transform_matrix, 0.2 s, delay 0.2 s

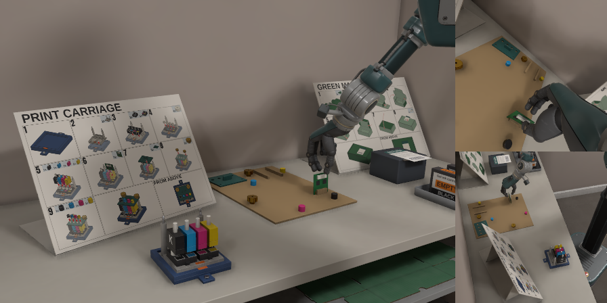R 352 -500 77, -3 3 -100, 85 -52 -4, 20, tips 15 29 125, 23 65 126, 6 64 126, -10 40 66, -21 39 60. Base. Camera 53 692 445, 42 -87 -26, -90 -44 1
matrix: 0.519 0.854 -0.034 0.352 0.855 -0.518 0.026 -0.500 0.005 -0.042 -0.999 0.077; gripper: 0.020; thumb: 0.015 0.029 0.125; index: 0.023 0.065 0.126; middle: 0.006 0.064 0.126; ring: -0.010 0.040 0.066; little: -0.021 0.039 0.060
base: 0.000 0.000 0.000

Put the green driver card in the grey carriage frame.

matrix: 0.519 0.854 -0.042 0.351 0.855 -0.518 0.023 -0.500 -0.002 -0.048 -0.999 0.064; thumb: 0.015 0.030 0.124; index: 0.023 0.064 0.125; ring: -0.010 0.041 0.066
